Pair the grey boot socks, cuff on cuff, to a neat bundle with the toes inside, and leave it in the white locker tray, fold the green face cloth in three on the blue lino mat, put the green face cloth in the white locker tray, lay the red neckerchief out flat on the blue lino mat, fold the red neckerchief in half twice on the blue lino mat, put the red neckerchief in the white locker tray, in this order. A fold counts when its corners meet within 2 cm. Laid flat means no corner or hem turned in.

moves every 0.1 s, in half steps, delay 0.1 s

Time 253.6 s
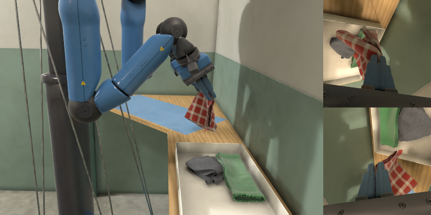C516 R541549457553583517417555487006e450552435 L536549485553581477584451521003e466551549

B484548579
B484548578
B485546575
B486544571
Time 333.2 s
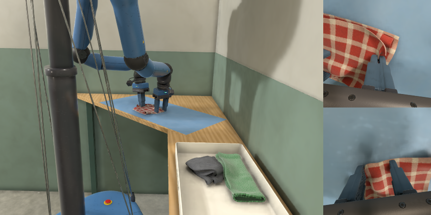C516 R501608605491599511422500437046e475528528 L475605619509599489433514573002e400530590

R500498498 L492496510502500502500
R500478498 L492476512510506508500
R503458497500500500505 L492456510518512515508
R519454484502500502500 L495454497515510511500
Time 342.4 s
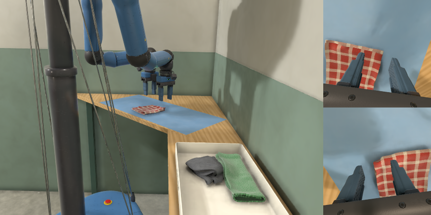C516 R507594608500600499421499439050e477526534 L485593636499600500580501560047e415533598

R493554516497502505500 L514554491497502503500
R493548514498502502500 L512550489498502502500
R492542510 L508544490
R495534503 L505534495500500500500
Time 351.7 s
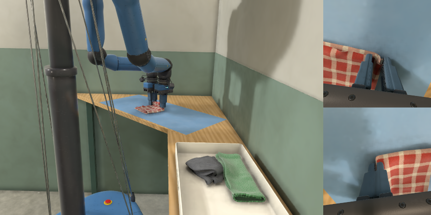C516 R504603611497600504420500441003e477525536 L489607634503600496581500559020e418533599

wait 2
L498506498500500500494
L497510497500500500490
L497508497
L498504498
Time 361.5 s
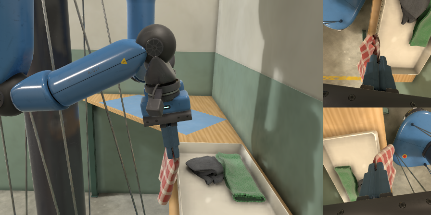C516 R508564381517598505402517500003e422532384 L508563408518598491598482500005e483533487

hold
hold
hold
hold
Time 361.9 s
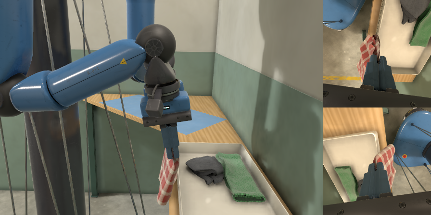C516 R508564380517598505402517500003e422532384 L508563408518598492598482500005e483533487

hold
hold
R492530500500500502500 L494530499503500503500
R488560501499502506500 L489560498504502507500
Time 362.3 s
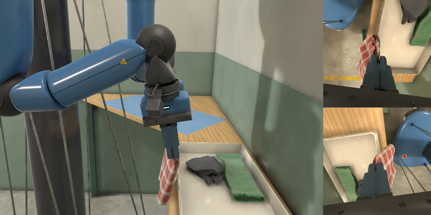C516 R508564381517598505402517500003e422532384 L508564408518598492598482500005e483533487

R498564500499502506500 L500566498504502507500
R513558501500502508500 L514558499502500510500
R535550501501502512500 L537550500501500514500
R553542501499500515500 L553544499500500516500
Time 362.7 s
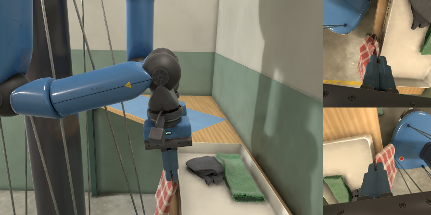C516 R509578381511599505401511501003e422532384 L509578408511599495599489499005e482533487

R561538499500500516500 L561538499500500516500
R563536498500500518500 L563536498500500516500
R563534498500500518500 L563534498500500518500
R564532500500500520500 L564532500500500520500
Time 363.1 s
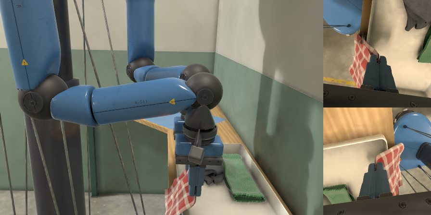C516 R522587381497600505400497501003e441533382 L522587407497600494600503499004e483533481

R564530500501500522500 L564530500500500520500
R563528498500500520500 L562528501500500518500
R559528499499500513500 L559526499501502514500
R555526500499500506500 L557522500
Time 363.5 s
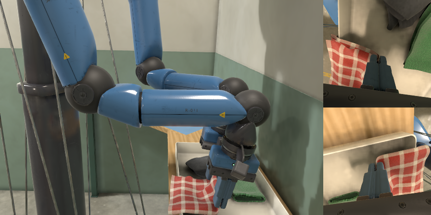C516 R536594380481598505402481501003e465528381 L536594407481598495598519499004e492532471

R551526499 L553520501500500500500
R549526499 L549518499
R547526500499500496500 L547516500
R547522500 L545516500500500498500
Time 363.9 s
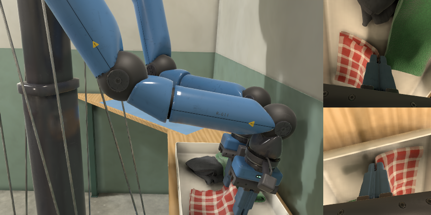C516 R548600380479598505402479501003e482521381 L548599407480598495598520499004e501530464

R529514500 L529510500
L510502500
hold
hold
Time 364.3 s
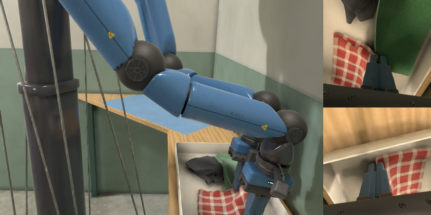C516 R553603380480598505402480501003e490516381 L554601407480598495598520499004e505528462

R498498500
hold
hold
L500500498
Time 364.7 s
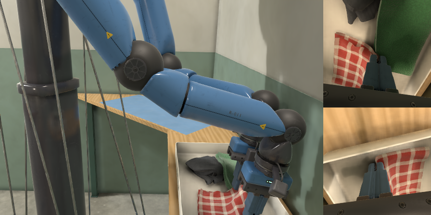C516 R553603380481598505402481501003e490516381 L553600407481598495598519499004e505529462

hold
hold
hold
R500500500502500500531 L500498500500500500529
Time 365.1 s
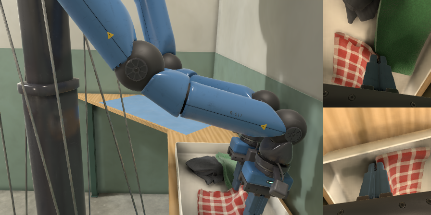C516 R553603380481598505402481501003e490516381 L553601407481598495598519499004e505529462

R500500500
L500500500
hold
hold
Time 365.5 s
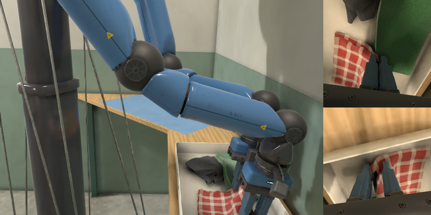C516 R553603380481598506402481501023e490516380 L553600407481598495598519499007e505529462

hold
hold
hold
R510496500498500492500 L506494501500500492500
R529490500500500480500 L520482500499500478500
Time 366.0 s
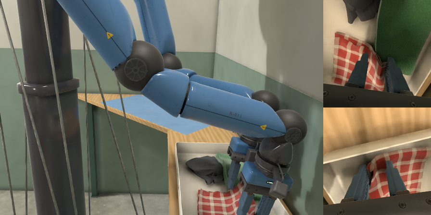C516 R553603380481598506402481501034e490516380 L553600407480598495598519499033e505529462

R529472500500500473500 L518466500500500473500
R514448499499500478500 L506450501500500480500
R485438495499500486510 L485444507499500488510
R456442487 L460446515501500494500
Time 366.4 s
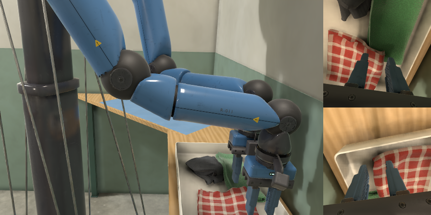C516 R558597380497600505400497501034e481521381 L556593407496600494600503499033e500530465

R434450480500500498522 L439452522501500496522
R421454474 L426456526
R412456472500500502522 L419456530500500502534
R412456472 L417456531
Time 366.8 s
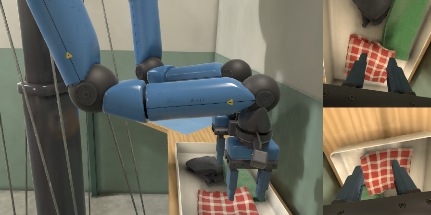C516 R548586377501600505400501501053e465529380 L547583411501600495600499499039e490532473

R432466478 L437468522
R467484491 L470486511
R493498497500500502500
hold
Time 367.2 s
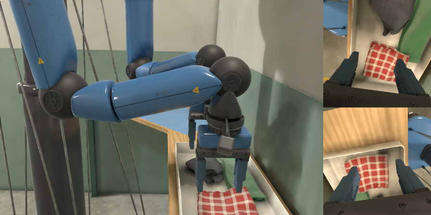C516 R531578372501600505400500501068e453531380 L532575416501600494600499499067e483533481

hold
hold
hold
R496498501
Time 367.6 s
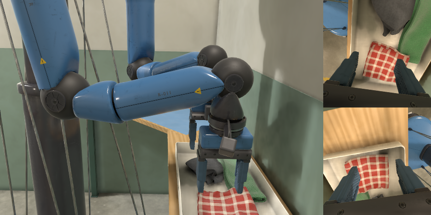C516 R532578372500600505400500501068e453531380 L532576416500600495600500499067e483533481

hold
hold
hold
R484468491498500490508 L484468510493500495509
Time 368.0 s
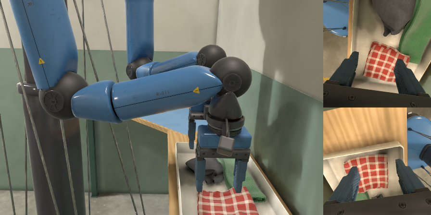C516 R531578372500600505400500501068e453531380 L532575416500600495600500499067e483533481

R465436481496500480517 L465436520485500489517
R456426479495502479500 L456426524483500487500
R457430481496502480500 L458430524485500489500
R475458487 L477458515490498494500
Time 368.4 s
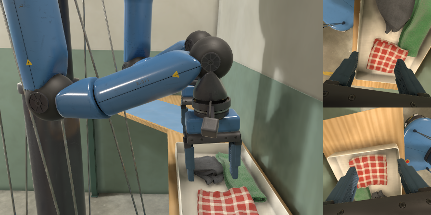C516 R526567368511599503401511501082e444533381 L526565419506599486600494499075e478532489

R495488495500500498500 L495488503
hold
hold
R500500500500500500500 L500500500
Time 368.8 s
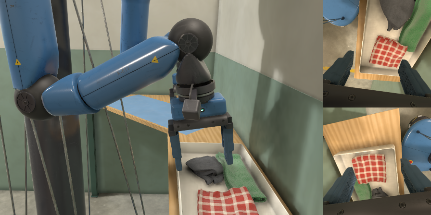C516 R522561367516599502401516502085e440533382 L523559421509598482600491501084e475532492

hold
hold
hold
hold
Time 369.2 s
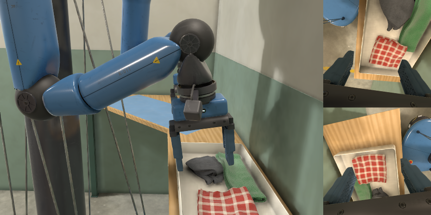C516 R522561367516599502401516502085e440533382 L523559421509598482600491501084e475532492

hold
hold
R502500500
R502500500 L500500500
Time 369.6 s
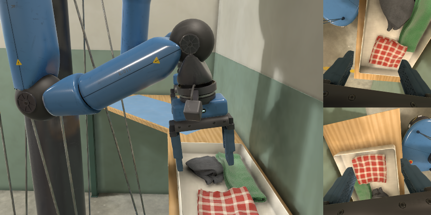C516 R523562367516599502401516502085e440533382 L523559421509598482600491501084e475532492

hold
hold
L512538489505500503480
L524578478511502506460
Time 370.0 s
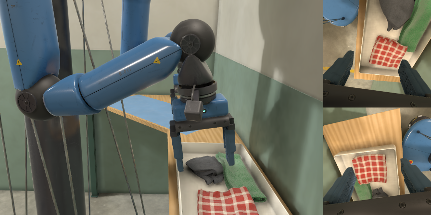C516 R523562367516599502401516502085e441533382 L523559421509598482600491501084e475532492

L527590474511502506500
L527588472511500506460
L527588474511500506460
L525586476511500504460
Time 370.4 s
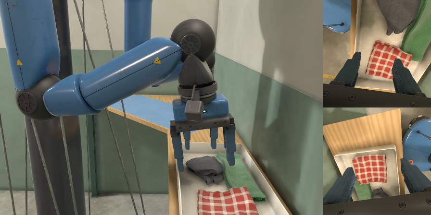C516 R523562367516599502401516502085e441533382 L529578416504599491600496499052e480533485

L522584479511500504471
L516578480509500504500
L508562488
L499546496502500500500
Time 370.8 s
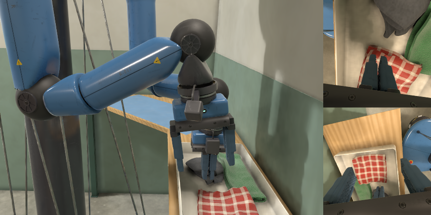C516 R523562367516599502401516502085e441533382 L534597411500600499600500499007e487533476

L494540501
L492536502
L496522501
hold
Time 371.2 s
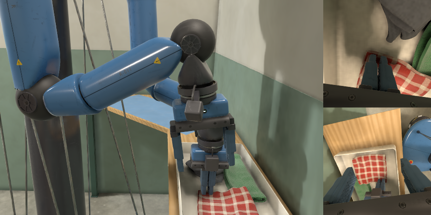C516 R523562367516599502401516502085e441533382 L533607410500600500600500499007e488533474

L500502500
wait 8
L500496500
L500470500
L498438502500500500511
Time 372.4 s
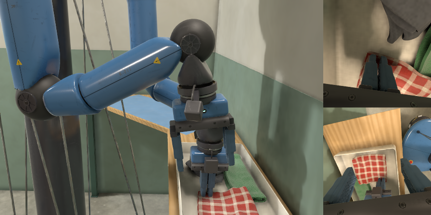C516 R523562367516599502401516502085e441533382 L533607410500600500600500499007e488533474

L493420508498500498500
L488416513493500497533
L482412520491500496500
L477410527489500494540
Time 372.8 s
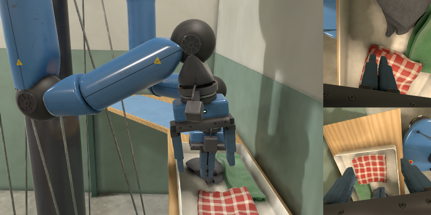C516 R523562367516599502401516502085e441533382 L532591411501600497600499499007e485533479

L476408530487500495540
L475408528487500495540
L475408528487500495536
L477414526489500494500
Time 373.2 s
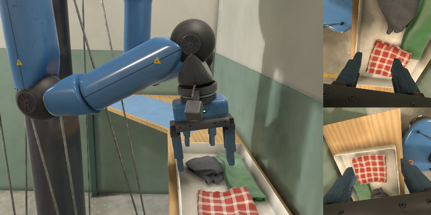C516 R523562367516599502401516502085e441533382 L527573417505599489600495499056e478532488

L485448516493500495500
L493484506
hold
hold
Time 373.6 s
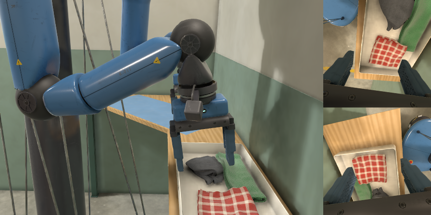C516 R523562367516599502401516502085e441533382 L523559421509598481600491500084e475532493

hold
hold
hold
hold
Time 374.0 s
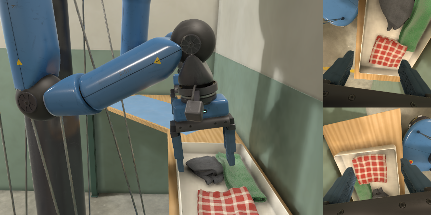C516 R523562367516599502401516502085e441533382 L523559421509598482600491500084e475532492

hold
hold
hold
hold
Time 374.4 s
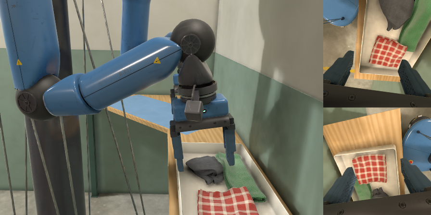C516 R523562367516599502401516502085e441533382 L523559421509598482600491500084e475532492

hold
hold
hold
hold
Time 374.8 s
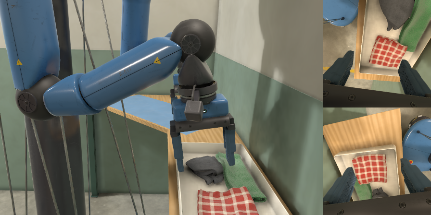C516 R523562367516599502401516502085e441533382 L523559421509598482600491500084e475532492

done
